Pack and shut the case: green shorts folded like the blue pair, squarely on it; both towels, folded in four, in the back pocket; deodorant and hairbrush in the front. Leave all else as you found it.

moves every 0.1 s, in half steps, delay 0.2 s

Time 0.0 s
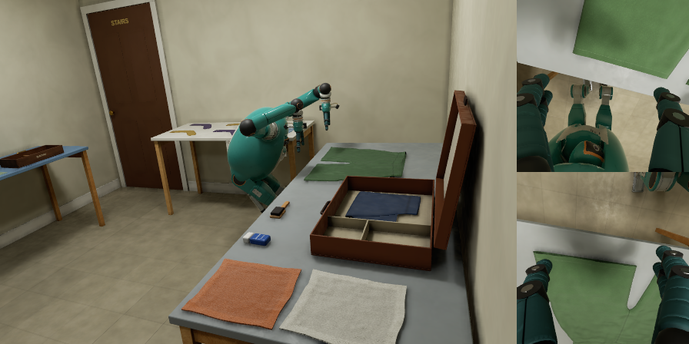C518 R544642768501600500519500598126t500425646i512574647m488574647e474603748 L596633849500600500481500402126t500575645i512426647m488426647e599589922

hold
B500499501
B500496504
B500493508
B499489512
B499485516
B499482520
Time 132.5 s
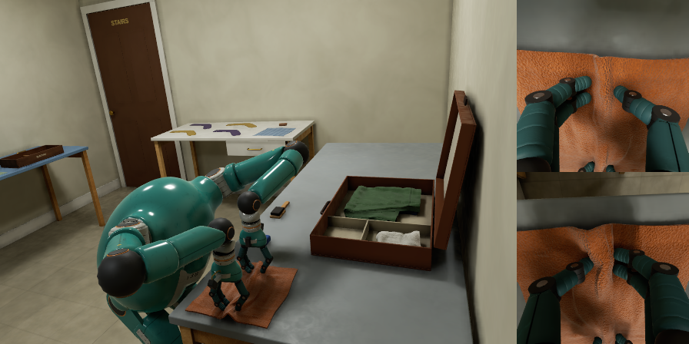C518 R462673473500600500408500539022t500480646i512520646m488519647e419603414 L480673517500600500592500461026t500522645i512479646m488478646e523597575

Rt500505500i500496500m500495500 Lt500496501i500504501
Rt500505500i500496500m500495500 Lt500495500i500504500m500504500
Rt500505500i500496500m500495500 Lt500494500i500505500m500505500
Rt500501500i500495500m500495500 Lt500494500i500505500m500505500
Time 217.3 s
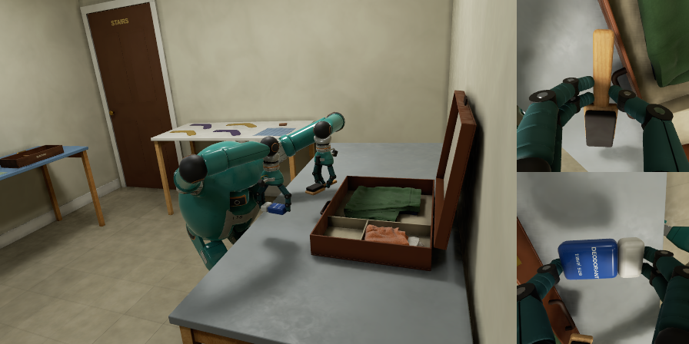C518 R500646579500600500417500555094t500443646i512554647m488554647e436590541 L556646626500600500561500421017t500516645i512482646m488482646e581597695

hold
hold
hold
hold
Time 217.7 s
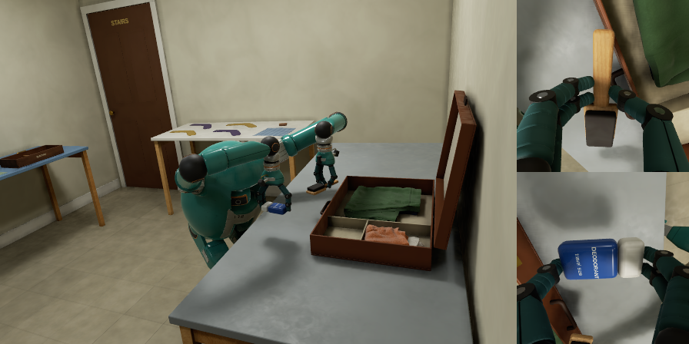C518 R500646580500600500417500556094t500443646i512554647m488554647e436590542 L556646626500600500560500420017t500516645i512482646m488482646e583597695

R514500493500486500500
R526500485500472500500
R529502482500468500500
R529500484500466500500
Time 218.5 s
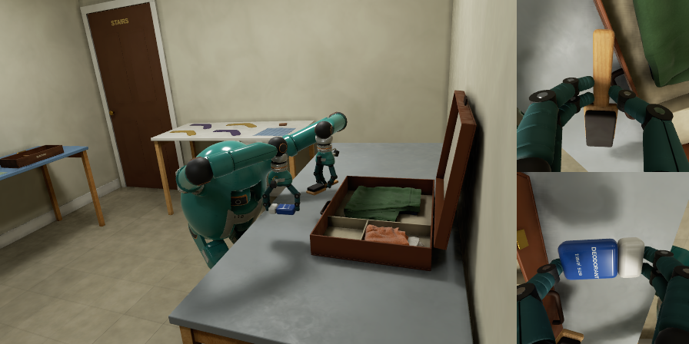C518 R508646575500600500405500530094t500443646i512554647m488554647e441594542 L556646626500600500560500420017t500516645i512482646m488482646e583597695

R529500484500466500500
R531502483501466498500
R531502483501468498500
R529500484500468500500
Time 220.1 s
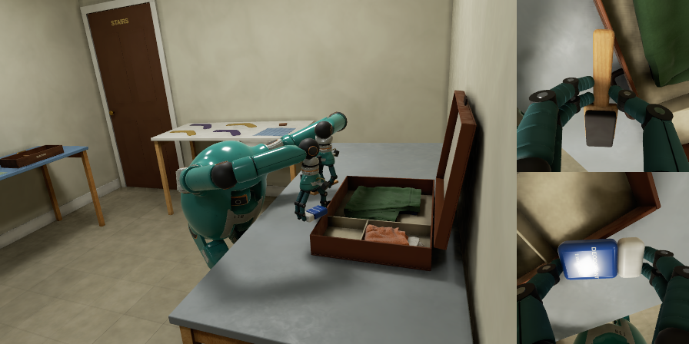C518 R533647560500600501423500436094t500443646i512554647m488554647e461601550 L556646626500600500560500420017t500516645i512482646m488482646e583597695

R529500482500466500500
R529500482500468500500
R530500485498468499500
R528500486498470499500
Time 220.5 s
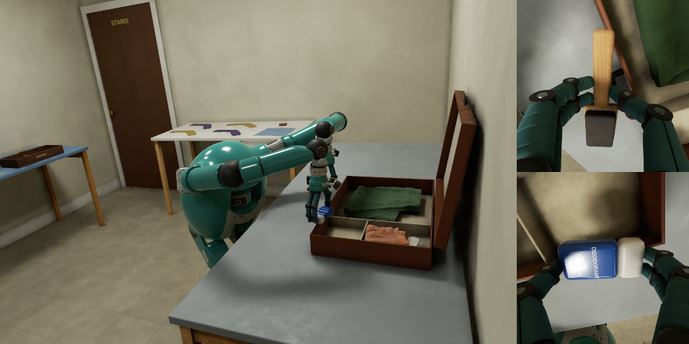C518 R540648556500600500441500419094t500443646i512554647m488554647e467603554 L556646626500600500560500420017t500516645i512482646m488482646e583597695

R517500490501480498500
hold
hold
hold
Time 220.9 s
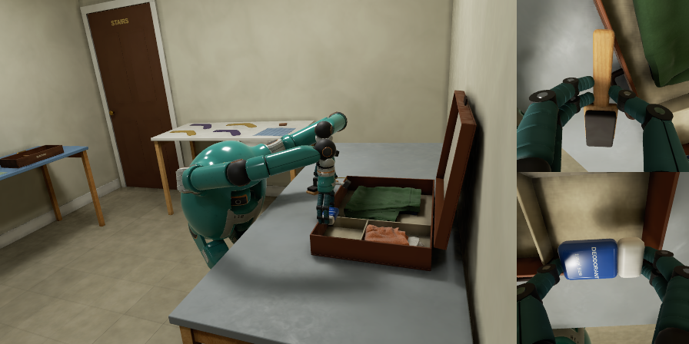C518 R545648553500600500459500409094t500443646i512554647m488554647e472604559 L556646626500600500560500420017t500516645i512482646m488482646e583597695

R503514503
R506528507 Lt500484494m500514495
R507536509
R505534509
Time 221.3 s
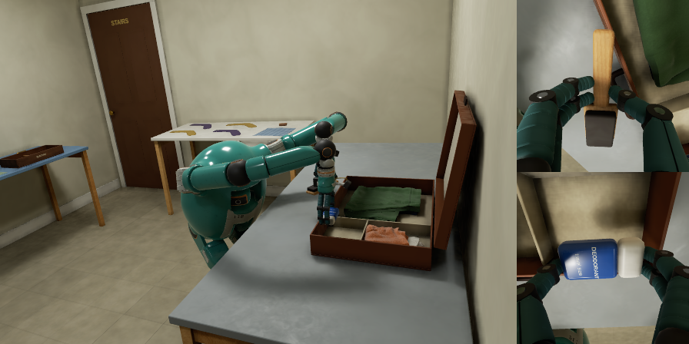C518 R545649553500600500459500409094t500443646i512554647m488554647e472604558 L556646626500600500560500420017t500516645i512482646m488482646e583597695

R504536506
R501538503
R500538500
R500538500
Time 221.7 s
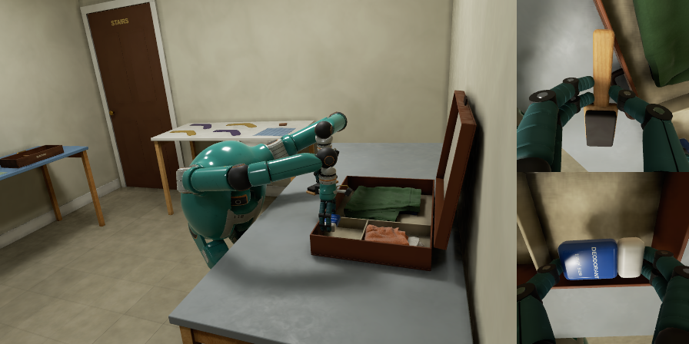C518 R547657555500600500459500409094t500443646i512554647m488554647e473608558 L556646626500600500560500420017t500516646i512482646m488482646e583597695

R500540500
R500536500
R500526500
R500514500
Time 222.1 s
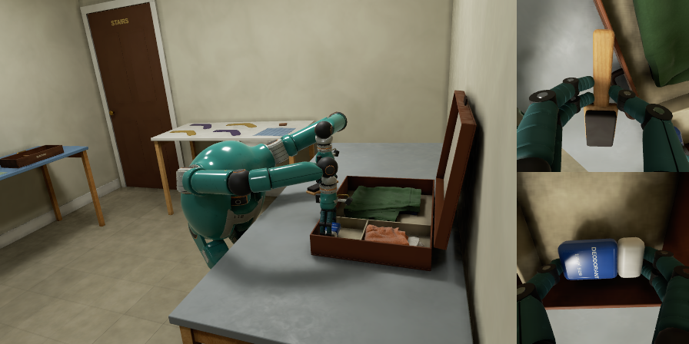C518 R547665555500600500459500409094t500443646i512554647m488554647e472613556 L556646626500600500560500420017t500516646i512482646m488482646e583597695

R500510500
R500510500
R500510500
R500508500
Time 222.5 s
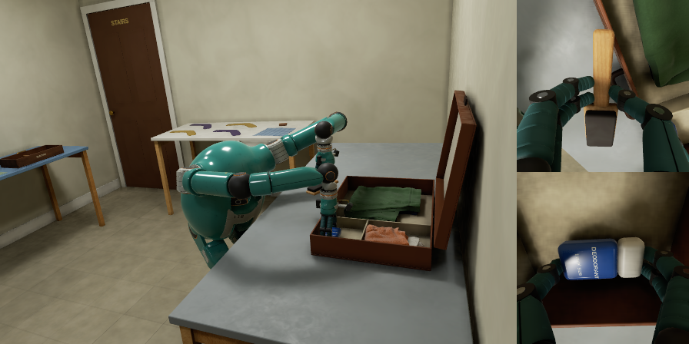C518 R547670555500600500459500409094t500443646i512554647m488554647e472615556 L556646626500600500560500420017t500516646i512482646m488482646e583597695

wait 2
R500504500t500510501i500492501m500492501
Rt500499500i500499500m500499500
Rt500499500i500501500m500501500
Rt500498500i500503500m500503500
Rt500497500i500504500m500504500
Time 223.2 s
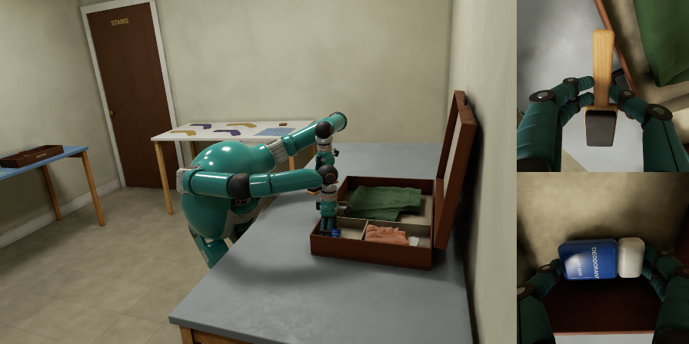C518 R547671555501600500459500409096t500442645i512555647m488555647e472616556 L556646626500600500560500420017t500516646i512482646m488482646e583597695

Rt500495500i500506500m500506500
Rt500497500i500504500m500504500
hold
Ri500501500
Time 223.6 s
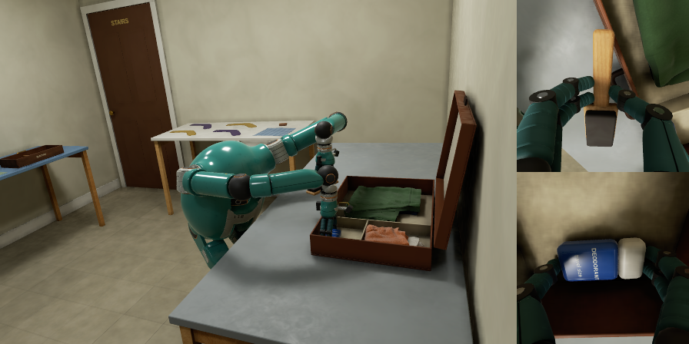C518 R547672555500600500459500409105t500438645i512560647m488560647e472616556 L556646626500600500560500420017t500516646i512482646m488482646e583597695

hold
hold
hold
R500498500
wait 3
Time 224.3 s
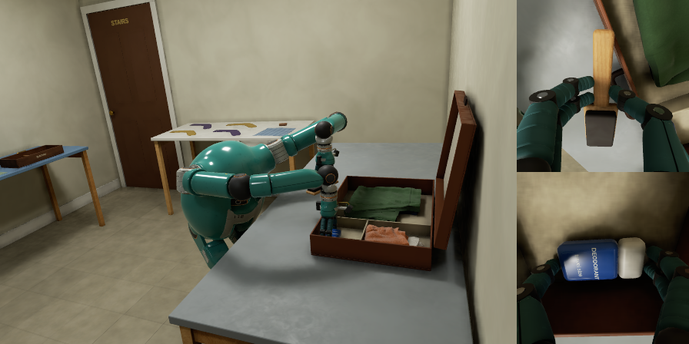C518 R547671555500600500459500409108t500436645i512562647m488561647e472616556 L556646626500600500560500420017t500516646i512482646m488482646e583597695

R498488499
R498466499
R500450500
R500446500
R502446501
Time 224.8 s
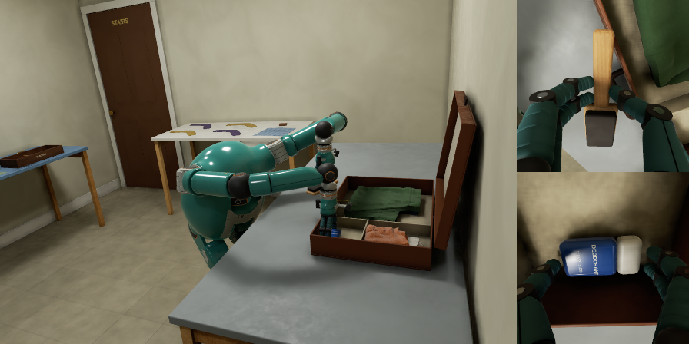C518 R547668555500600500459500409108t500436645i512562647m488561647e472614556 L556646626500600500560500420017t500516646i512482646m488482646e583597695

R500446500
R500446500
R500446500
R501460503
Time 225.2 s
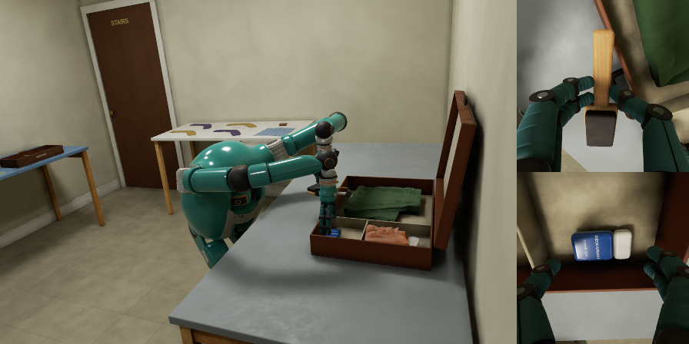C518 R547656555500600500459500409108t500436645i512562647m488561647e473608558 L556646626500600500560500420017t500516646i512482646m488482646e583597695

R500480500
hold
hold
hold
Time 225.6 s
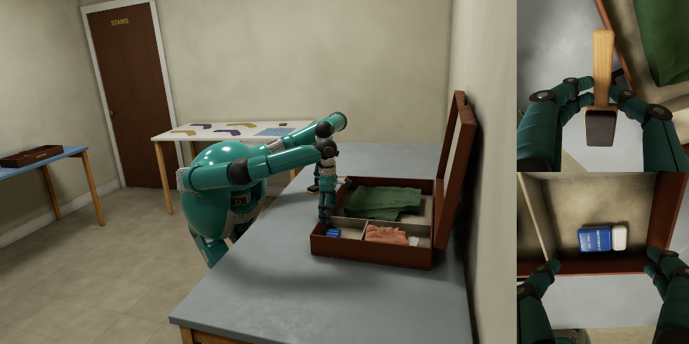C518 R547648555500600500459500409108t500436645i512562647m488561647e473604560 L556646626500600500560500420017t500516646i512482646m488482646e583597695

R481496499499510502500t500509500i500492500m500493500 L505500489500496500500
R462492497499522502500t500513500i500488500m500489500 L509500478500492500500
R452490495500526500500i500489500m500489500 L510500472500490500500
R452490495500526500500t500507500i500489500m500489500 L509500473500490500500
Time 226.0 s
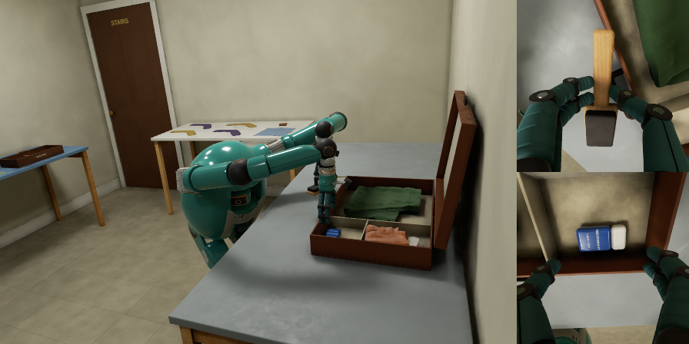C518 R545647555500600500456500410104t500439645i512560647m488560647e472603559 L557646625500600500561500421017t500516646i512482646m488482646e583597694

R454488496500526500500t500504500i500488500m500489500 L511500474500490500500
R456488497500526500500t500504500i500488500m500489500 L513500475498490499500
R456488497500526500500t500506500i500488500m500489500 L511500474498490499500
R456490497502526501500t500508500i500490500m500489500e459486478 L509500473500492500500
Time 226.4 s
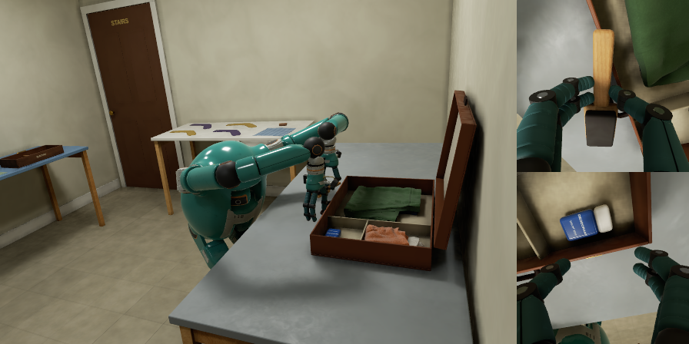C518 R535645554500600500440500420078t500450645i512545647m488546647e462602551 L559646619500600500567500426017t500516646i512482646m488482646e584597689

R454490496502526501500t500509500i500495500m500495500 L512500472500492500500
R455488494500526500500t500510500i500496500m500495500 L512500472500490500500
R457488495500524500500t500502500 L511498474500490500500
R456488497500524500500t500506499i500492498m500492498 L510500472498490499500
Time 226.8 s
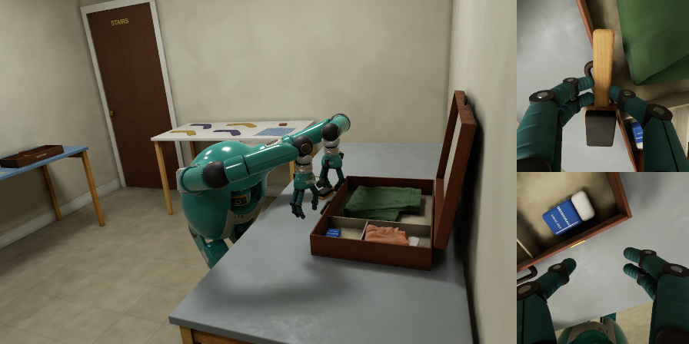C518 R525642553500600500425500434058t500458645i512533647m488534647e453599545 L561647614500600500572500430017t500516646i512482646m488482646e584597684

R465490501499526502500t500502500i500499500m500499500 L506502459498490499500
R474492504501526503500t500508499i500496499m500495499 L502504444499490497500
R478496506502524501500t500503501i500503501m500503501 L500504437499492497500e490492442
R478496506500524500500m500502500 L501504435499492497500
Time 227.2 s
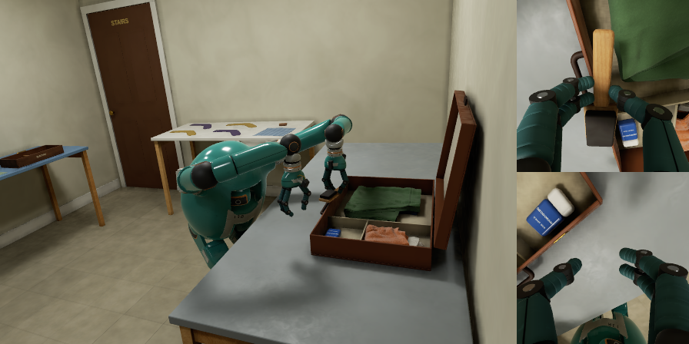C518 R516640553500600499414500449046t500465645i512528646m488529646e444597542 L563646607500600500577500436017t500516646i512482646m488482646e584597678

R478494506500526500500 L500504437497490497500
R478494506500526500500 L500506437497490497500
R478494506500526500500 L500504437496490498500
R478494506500524500500 L499504436498490499500
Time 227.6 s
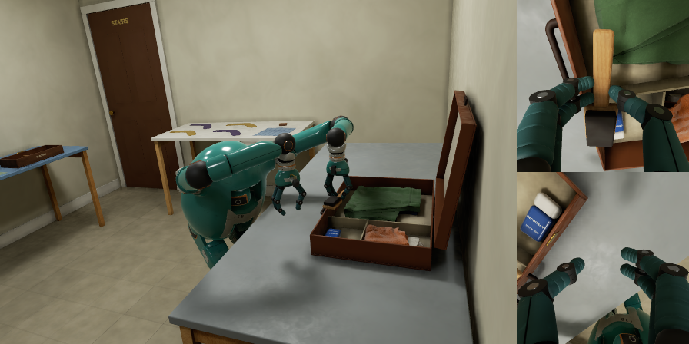C518 R512639554500600500406500467045t500468646i512531647m488530647e440596541 L564647593502600499581498442017t500516646i512482646m488482646e581596665

R478494506500524500500 L500504437499490497500
R478494506500526500500 L501504435497492497500
R478494506500526500500 L500504437497492497500
R477494508500526500500 L500504437499490497500
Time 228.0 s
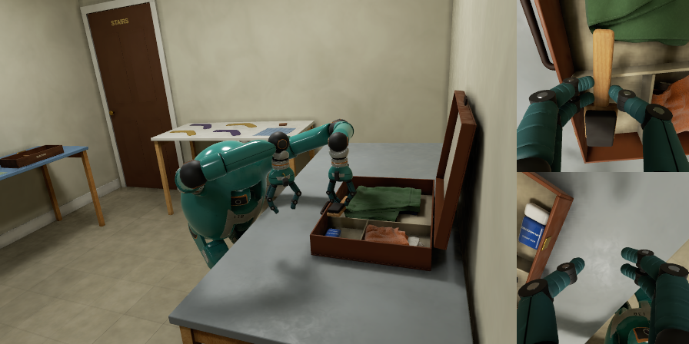C518 R507637555500600500401500485046t500468646i512531647m488531646e436595540 L564648579503600499585497448017t500516646i512482646m488482646e577597652

R477496508500524500500 L501504435499490497500
R478496506500524500500 L501504435497490497500
R478494506500526500500 L500504437497492497500
R479494504500524500500 L501504442496492498500
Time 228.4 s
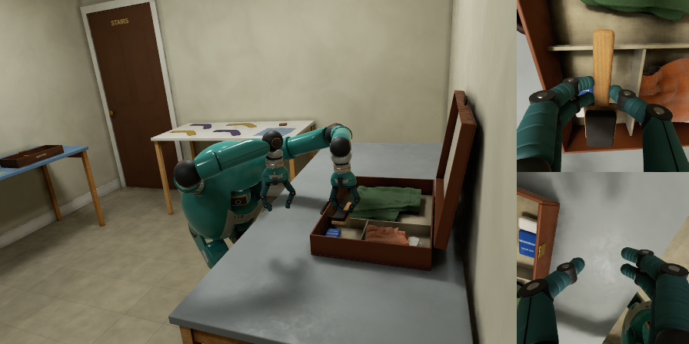C518 R502636557500600500400500505046t500468646i512531647m488531646e431593539 L564649565505600498589495454017t500516646i512482646m488482646e570599639

R488496503502514501500 L499502465
L500502489
hold
hold
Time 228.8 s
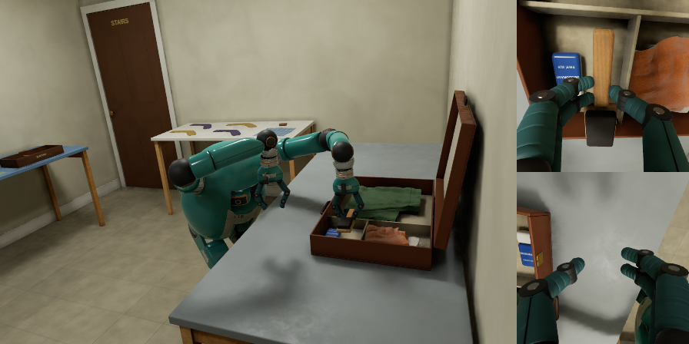C518 R498635558500600500402500520046t500468646i512531647m488531646e427592539 L564650553506600497591493459017t500516646i512482646m488482646e562601629

L500518500501500498500
L500538500
L500546500498500499500
L502544501
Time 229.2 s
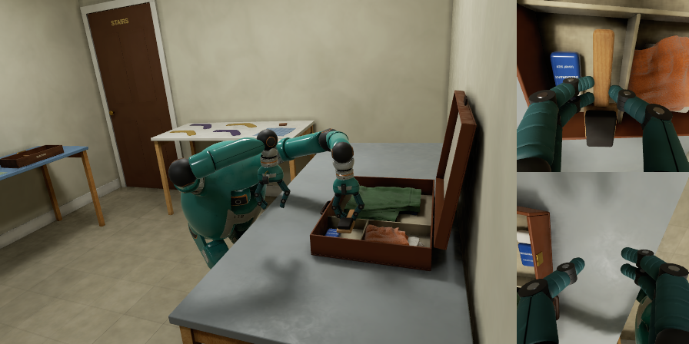C518 R498635558500600500402500521046t500468646i512531647m488531646e428592539 L564652553507600497591493459017t500516646i512482646m488482646e563602629

L502546501499500497500
L499544502
L499534502e504508502
L500524500
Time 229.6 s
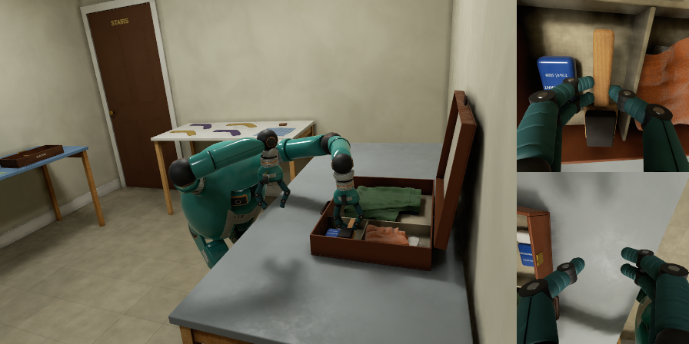C518 R498635558500600500402500520046t500468646i512531647m488531646e428592539 L564662553508600496591491459017t500516646i512482646m488482646e565606630

L500518500
L500518500t500483492i500512496
L500514500
L500518500
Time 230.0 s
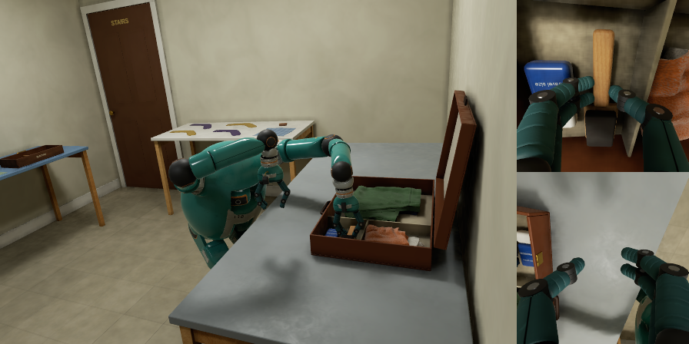C518 R498635558500600500402500520046t500468646i512531647m488531646e428592539 L564668553508600496591491459017t500516646i512482646m488482646e565608630

L500522500
L500526500
hold
Li500512496m500512496
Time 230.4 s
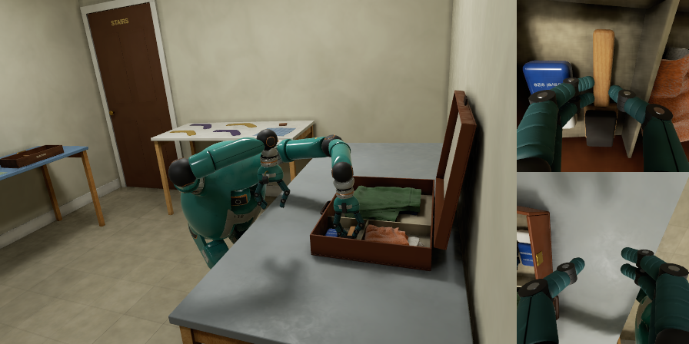C518 R498635558500600500402500520046t500468646i512531647m488531646e428592539 L564668553507600496591492459016t500516646i512482646m488482646e565608630

hold
hold
Lt500486494i500509497m500509497
Lt500495498i500503499m500503499
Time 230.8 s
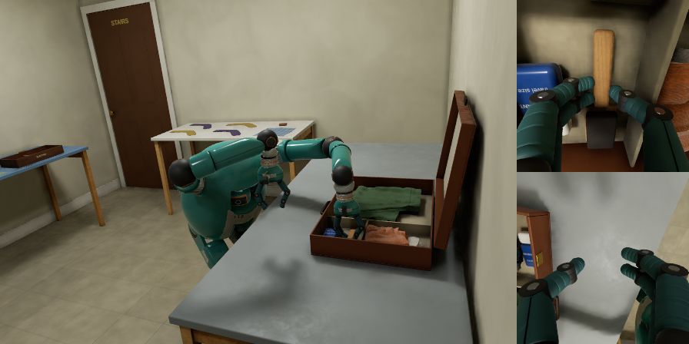C518 R498635558500600500402500520046t500468646i512531647m488531646e428592539 L564671553508600497591492459016t500516646i512482646m488483646e566610630

Lt500501500i500499500m500499500
Lt500502500i500498500m500498500
Lt500502499i500496500m500496500
Lt500503499i500495500m500495500
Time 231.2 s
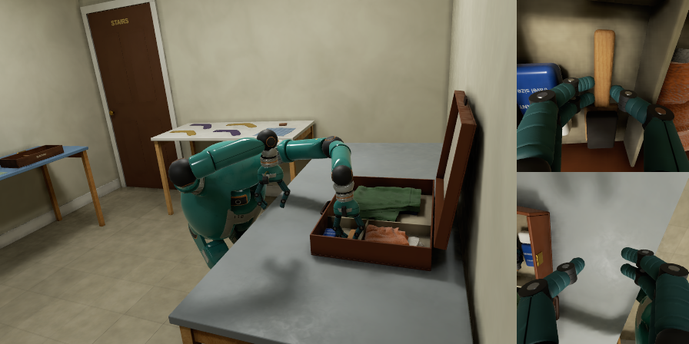C518 R498635558500600500402500520046t500468646i512531647m488531646e428592539 L564671553508600496591491459019t500518646i512482646m488483646e566610630

Li500495501m500495501
Li500495501m500495501
Li500495501m500495501
Lt500503501
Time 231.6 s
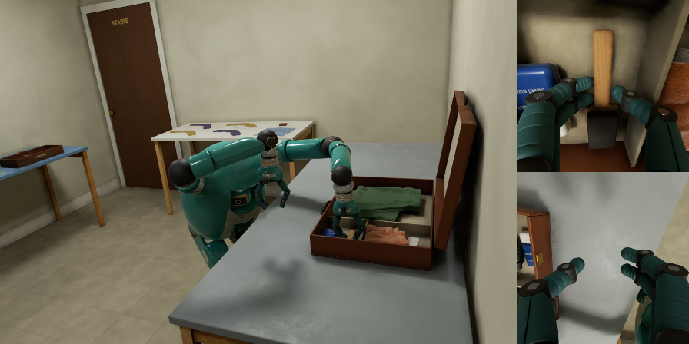C518 R498635558500600500402500520046t500468646i512531647m488531646e428592539 L564671553508600496591491459023t500520645i512480645m488480645e566610630

Li500495501m500495501
Lt500504501
L502498501i500496502m500496502
L502486501m500496502
L503474499
L503466499t500502500i500502500m500502500
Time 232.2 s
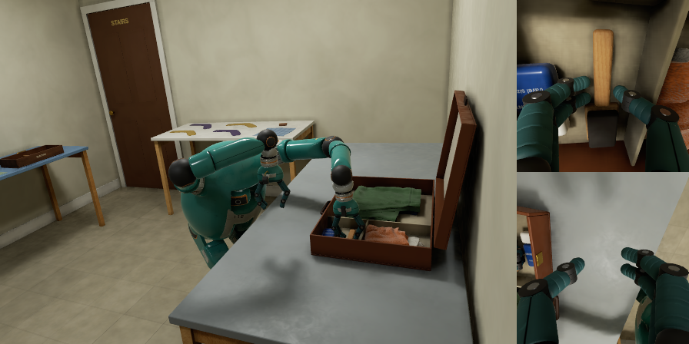C518 R498635558500600500402500520046t500468646i512531647m488531646e428592539 L564671554508600496591491459030t500522646i512476646m488476646e566609630

L500466500t500501500i500504500
L500466500t500499500
L502462501t500499500
L510450502498500495500
